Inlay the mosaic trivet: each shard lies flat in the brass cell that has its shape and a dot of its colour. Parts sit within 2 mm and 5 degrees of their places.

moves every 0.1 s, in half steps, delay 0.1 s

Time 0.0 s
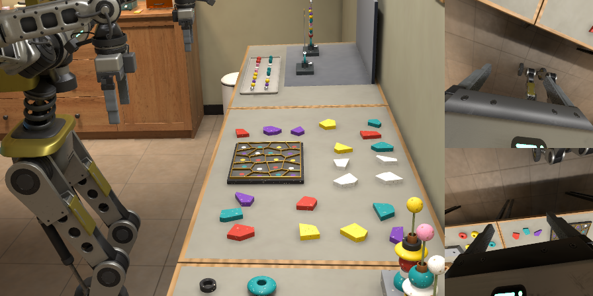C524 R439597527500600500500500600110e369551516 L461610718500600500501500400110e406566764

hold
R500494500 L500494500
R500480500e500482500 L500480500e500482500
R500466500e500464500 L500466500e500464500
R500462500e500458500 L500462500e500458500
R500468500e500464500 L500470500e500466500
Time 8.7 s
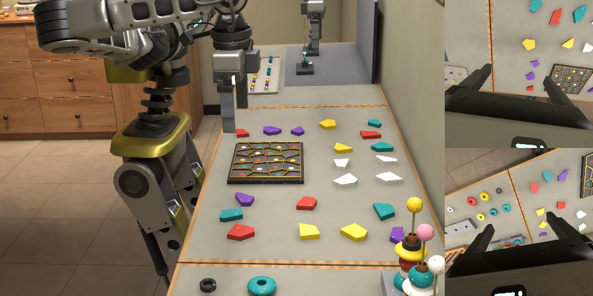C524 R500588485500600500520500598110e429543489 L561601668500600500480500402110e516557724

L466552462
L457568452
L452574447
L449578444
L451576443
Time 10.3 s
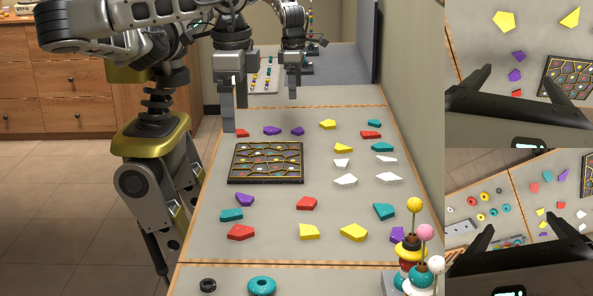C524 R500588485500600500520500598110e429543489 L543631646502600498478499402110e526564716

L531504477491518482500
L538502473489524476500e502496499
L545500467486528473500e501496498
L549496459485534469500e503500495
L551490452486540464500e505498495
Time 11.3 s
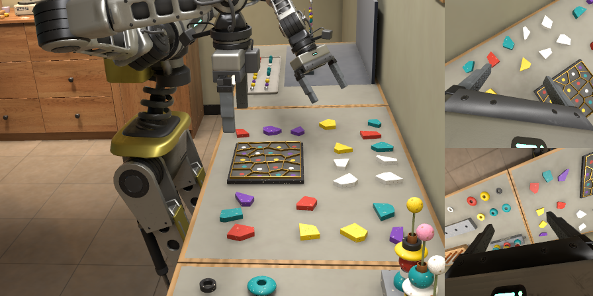C524 R500588485500600500520500598110e429542489 L565626622545579458420513441110e528564714

L502456425495572437500e505502495
L483458424496576435500e505504496
L462460425498582432500e506502492
L442468433501584429500e506502492
L424476444502586427500
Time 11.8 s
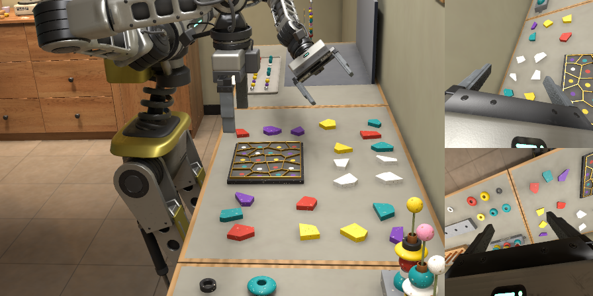C524 R500588485500600500520500598110e429542489 L561615601539549422423564502110e530564712

L409486457502588427500
L399498472504590426500
L395512488504590426500
L398524508504590426500
L406534527504588426500e501502498
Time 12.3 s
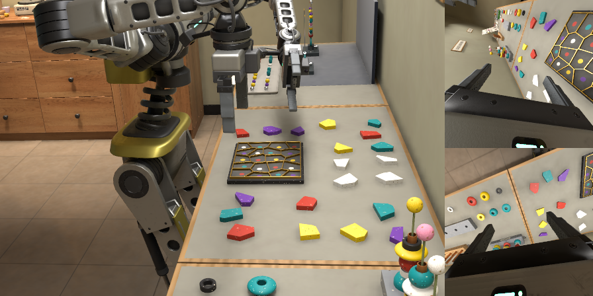C524 R500588485500600500520500598110e429543489 L534614593493539408505592539110e532563710

L420542541505586428500
L441550556507584429500
L462552565510582431500e500488500
L482552569511576435500e498494501
L504550574514572440500e499488502
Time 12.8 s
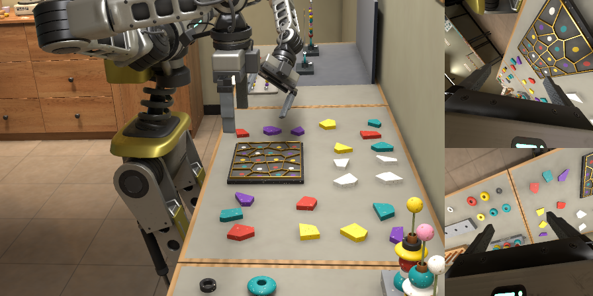C524 R500588485500600500520500598110e429543489 L517627608460562433581558505110e532562709

L521546575517568443500e499488502
L536540575518562447500e497488503
L547534572519556451500e497486503
L552526568522550454500e498486501
L555518562524544458500e499488498
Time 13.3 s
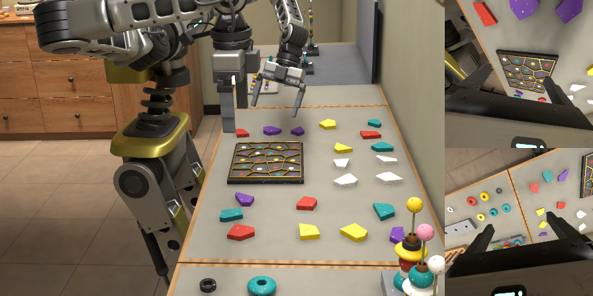C524 R500588485500600500520500598110e429543489 L526638628469590468589515457110e531559710

L555510555521538465500e498490501
L553504549520532469500e498492501
L548500545520526474500e498492501
L539498537517520479500e498494501
L533496528514516484500e499496498
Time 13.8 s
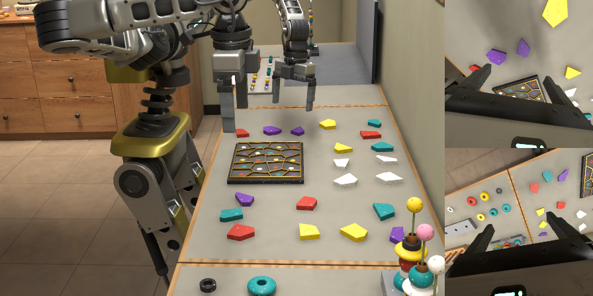C524 R500588485500600500520500598110e429543488 L540640642492599493573501432110e530557711

L524496520509512489500
L515498510506506492500
L505500505503502497500
hold
L500500500500500500500
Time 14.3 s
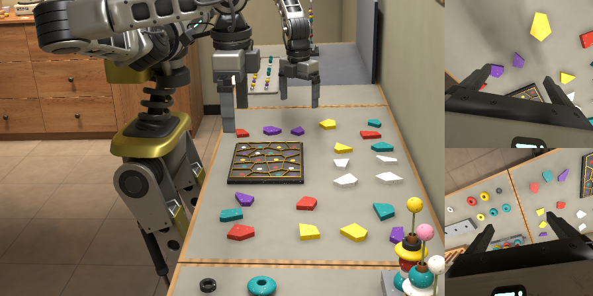C524 R500588485500600500520500598110e429543489 L545639646500600500567500426110e530556711

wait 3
R504502499498500499500
R512504497496500495500
R517506495494500493500
R523508494491500490500e502494501
R531510493490500486500e502494501
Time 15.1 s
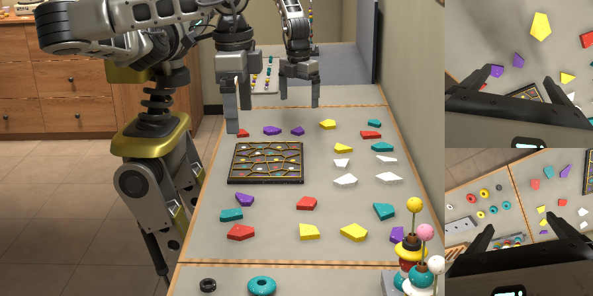C524 R503589484503600497520502598110e430543488 L545639646500600500568500426110e530556711

R538512494489498482500e504500499
R546512493486496479500e503504497
R552510494485496477500e506500498
R560506498484494473500e506498498
R563504503483490469500e506500498
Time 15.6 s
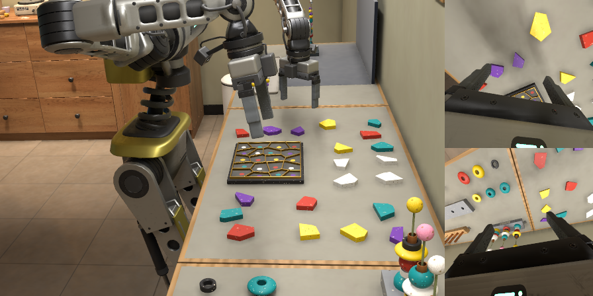C524 R514592482520597486519511598110e431543488 L545639646500600500568500426110e530556711

R567500510484486467500e505502496
R572496519486484464500e507502496
R575492529487480460500e508504498
R574490535488474458500e503508497
R569486532488472456500e498516494
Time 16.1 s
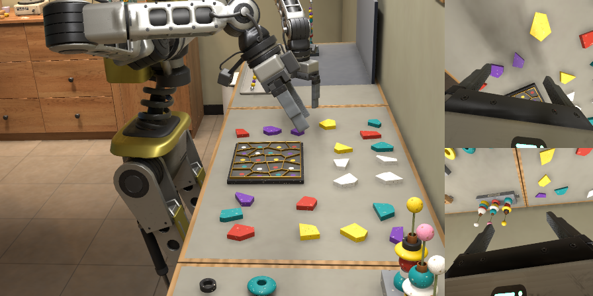C524 R533592486552582477511520597110e433543487 L545640646500600500568500426110e530556711

R563486530486470456500e498522492
R555484534486466456500
R549482540484464457500
R542476538484464459500
R537470529482466459500
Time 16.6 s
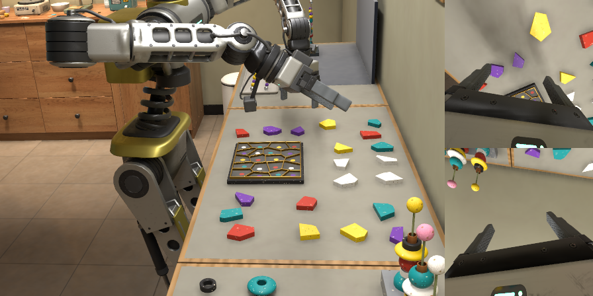C524 R550588496585551489492533594110e433550485 L545639646500600500568500426110e530556711

R534468526480466460500
R529476536477464463500
R522484548474462466500
R518494564473456470500
R511508576470452475500
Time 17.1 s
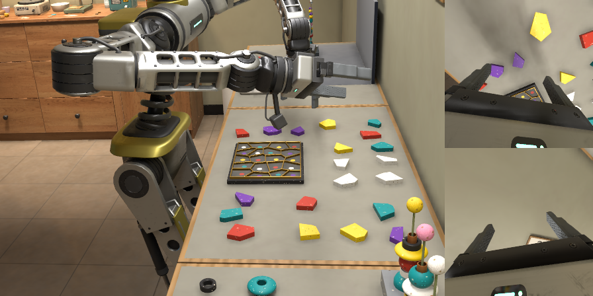C524 R558581506597518515477557579110e435562483 L545639646500600500568500426110e530556711

R501524585465450481500
R492536590463448486500
R484550590462448490500e538528496
R478564585459446495500e540524495
R471574575454446498500e543514496
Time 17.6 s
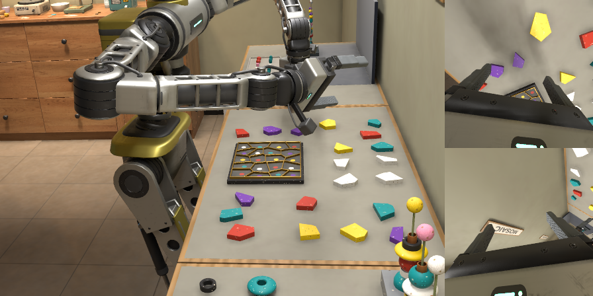C524 R558589529582515555459582540110e443571481 L545639646500600500568500426110e530556711

R463584560451448503500e541502497
R459590540450450506500e541488499 Le499500498
R458594522448454508500e541484499
R459592501447456511500e537486500
R460590482446462513500e536486502
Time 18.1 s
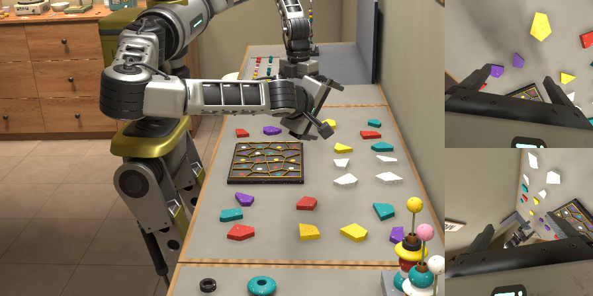C524 R548612544548548574451584477110e455571480 L545639646500600500568500426110e530555710

R463582465446466515500e532482503 Le500506500
R467570449448470515500e528480505
R472558437447474513500e524478506
R475548432449478512500e524476506
R479536427454484513500e522478506
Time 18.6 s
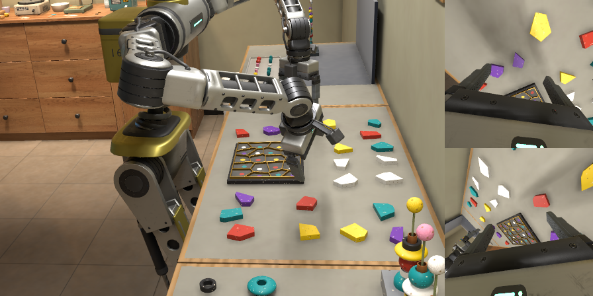C524 R538633533518585550457553427110e463566481 L545639646500600500568500426110e530556711

R484526428458486512500e518480505
R487516431461488509500e514484504
R488510437465492508500e512480505
R491504444471494508500
R496500455477494506500
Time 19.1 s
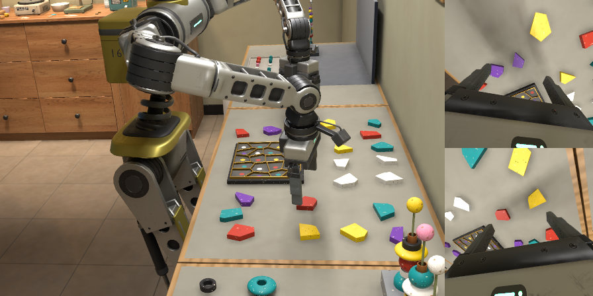C524 R533640514504599515464515408110e467560483 L545639646500600500568500426110e530556711

R497500466482496503500
R497500476488498501500
R499498488494500502500
hold
hold
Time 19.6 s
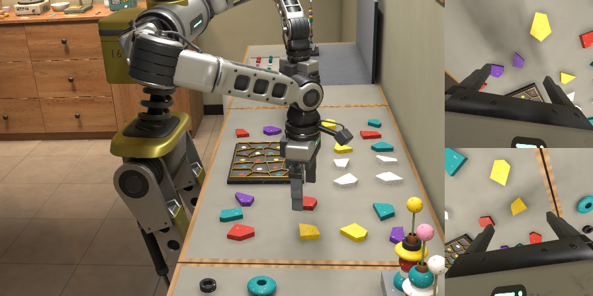C524 R532639505500600500467500406110e468559483 L545639646500600500568500426110e530556711

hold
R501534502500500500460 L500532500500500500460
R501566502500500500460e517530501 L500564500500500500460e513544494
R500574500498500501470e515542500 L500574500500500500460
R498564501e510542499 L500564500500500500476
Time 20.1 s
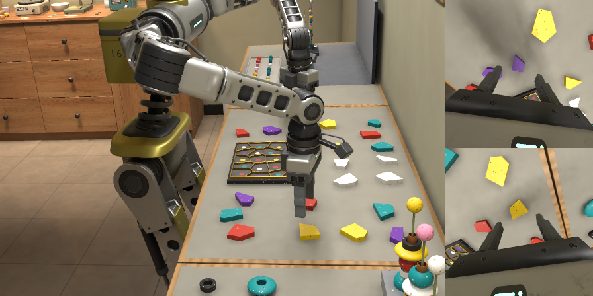C524 R532649505500600500467500406069e471562483 L545648646500600500568500426070e532561710

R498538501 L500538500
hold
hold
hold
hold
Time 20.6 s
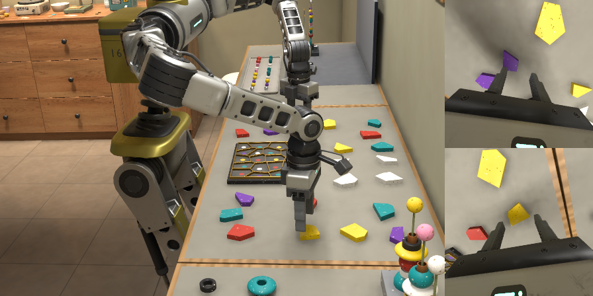C524 R532655505500600499467499406062e472567483 L545655646500600500568500426047e534565708

hold
L495486528499494498500
L491478558499486498500e444510566
L490496567500484500500
L490518559501486502500
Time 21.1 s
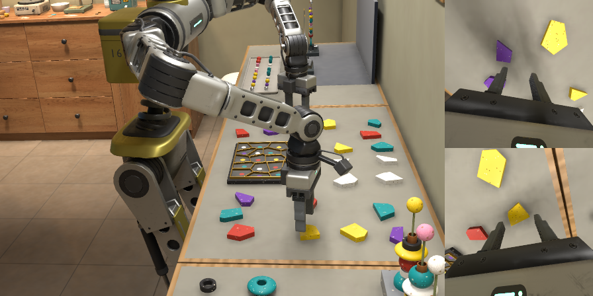C524 R532655505500600499467500406062e472567483 L544653654501600500572499431047e528566715

L495516535
L497506511500498500500
hold
L500500500
hold
L500496508
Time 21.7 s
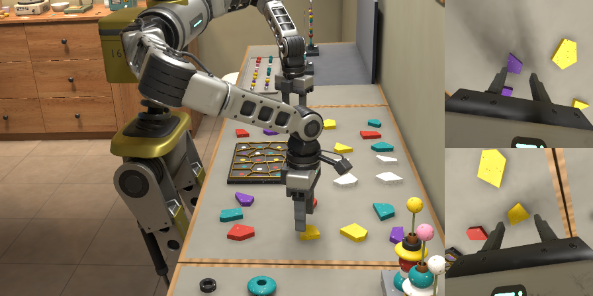C524 R532655505500600499467499406062e472567483 L543655660500600500575500434047e521568721

L500494515
L499500517
L499506517
hold
hold
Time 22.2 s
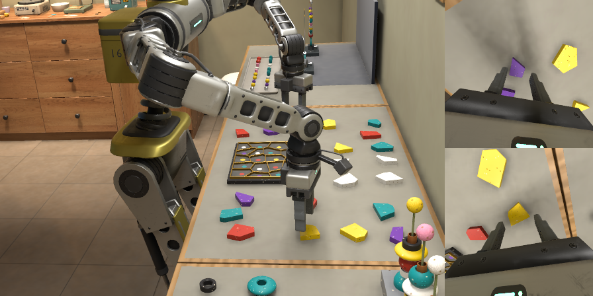C524 R532655505500600499467499406062e472567483 L543655664500600500576500434047e518568724

L500500500
hold
L500502500
L500514500
L500526500
L500528500
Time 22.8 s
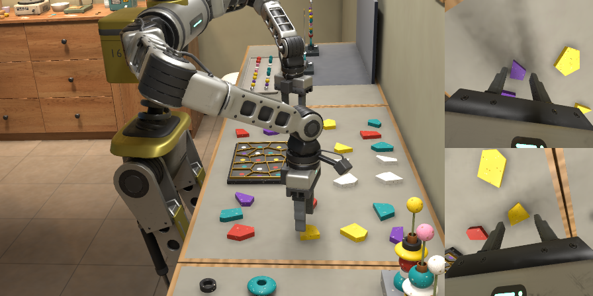C524 R532655505500600499467499406062e472567483 L543657664500600500575500434047e518569724

L500522500
L500512500
L500506500500500500476
L500502500
hold
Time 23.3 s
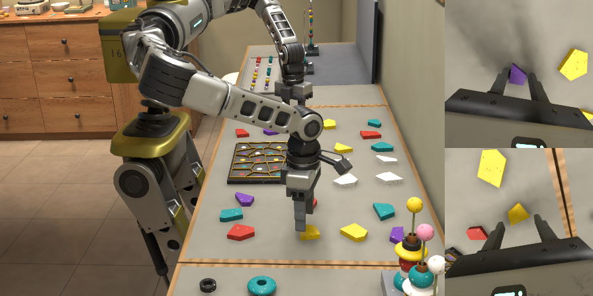C524 R532655505500600499467499406062e472567483 L543662664500600500575500434032e520570722

hold
L500496500
L500482500
L499464496500498500500
L497456476500486500500
L495458454500470500500
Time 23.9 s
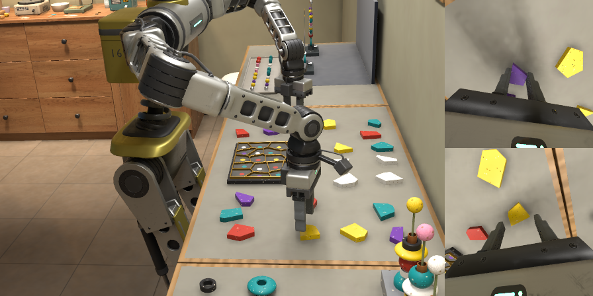C524 R532655505500600499467499406062e472567483 L542658664500600500576500435032e518569723

L491464424500450500500
L489470401500434500500
L489484393501428502500
L488496391498428501500
L488500391498428501500e562514402
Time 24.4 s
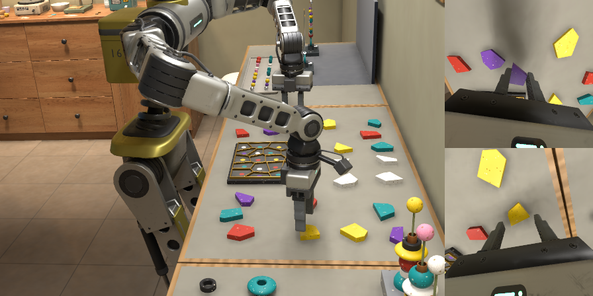C524 R532655505500600499467499406062e472567483 L540649642500600501598500478032e533568709

L488500391500428500500e554512397
L488500391500428500500e543518394
L489500393498428499500e532518398
L489498393498426499500
L489498393500426500500
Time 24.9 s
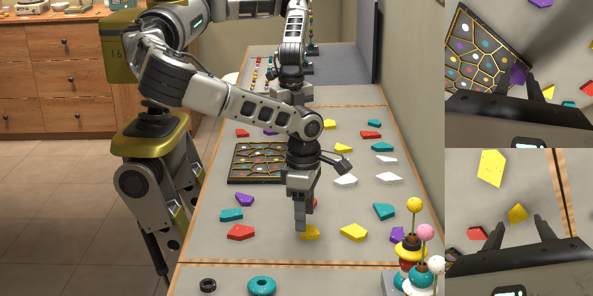C524 R532655505500600499467499406062e472568483 L536649612500600500589500545032e546573681

L487500394500428500500
L489502393499428498500
L489508393498428499500
L489516395498432501500
L491522417500446500500
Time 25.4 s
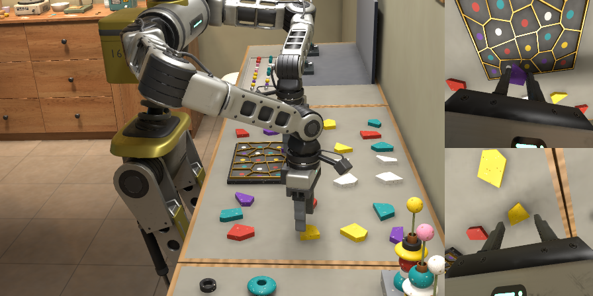C524 R532655505500600499467499406062e472568483 L533649582500600500540500592032e546579651

L493522446499462498500
L499514473498480499500
hold
hold
hold
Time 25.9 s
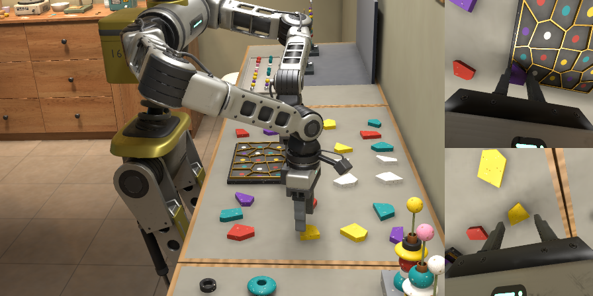C524 R532655505500600499467499406062e472568483 L531654569500600500511500599032e542584639

R499514498 L500508500
R499528498 L500516500500498500500
R499528498502498499500 L500520500
R502520499 L502518499
R500512500500500500500 L500512500
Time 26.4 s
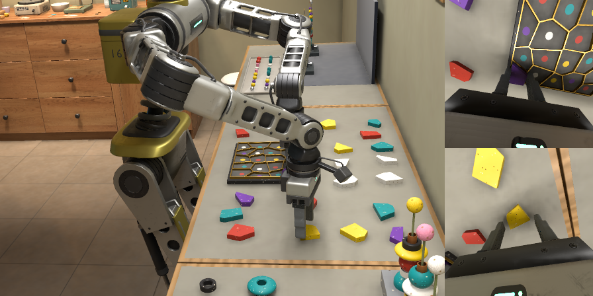C524 R532660505500600500467500406062e473569484 L531656569500600500510500600032e542585639

R500506500500500500476 L500504500500500500510
L500500500500500500507
L500500500
hold
R500498500 L500498500
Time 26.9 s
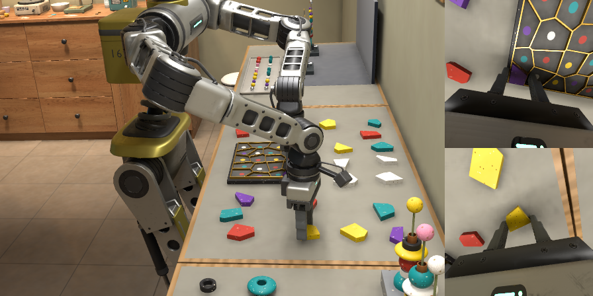C524 R532661505500600500467500406047e474570484 L531658569500600500510500600042e541586639

R500482500 L500482500
R499464504 L502466501500500500523
R492456523 L512466505
R483458544 L522472511500498500500
R472462572498502501500 L536478517500496500500
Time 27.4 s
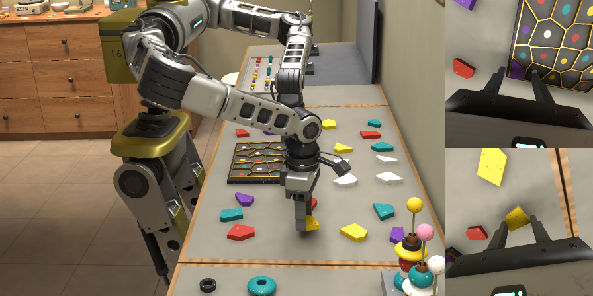C524 R531655507500600500467501406047e471568483 L532652569500600500510500600062e543583640

R464470593e512488505 L548482522500494500500
R462484602500502500500e525490508 L553490525500494500500
R462496602e536494511 L552496523500494500500
R462500602502502501500e549500518 L552500523500494500500
R460502603e559504525 L550504523500494500500
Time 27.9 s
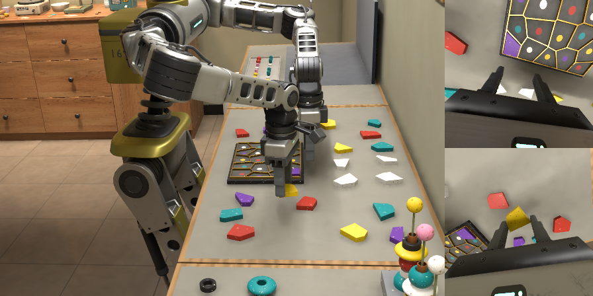C524 R523648531501600499466500406047e476565484 L545648575500600500505500600062e545580646

R460502603500502500500e569504532 L552508523500494500500
R460500601500502500500 L552514523500496500500
R462500602 L550524523500496500500
R462500602502504501500 L550526523500494500500
R462500602e584518576 L540522518
